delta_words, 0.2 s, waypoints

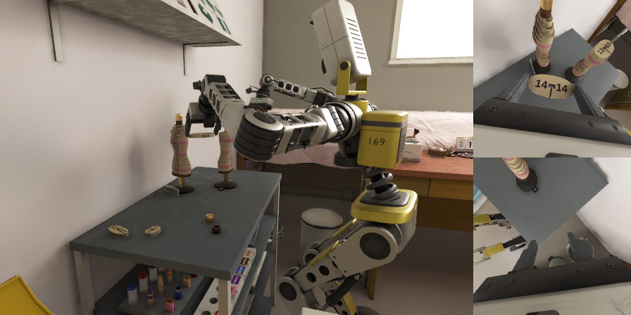R 94 152 1398, -24 94 -23, -69 0 72, 60. L -116 136 967, -26 71 65, 93 0 37, 89. Base. Camera 391, 0 23 97, 100 0 0

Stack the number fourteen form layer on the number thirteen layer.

R right 0 L right 11 up 28 away 28 ccw 10 close 2 B500500500
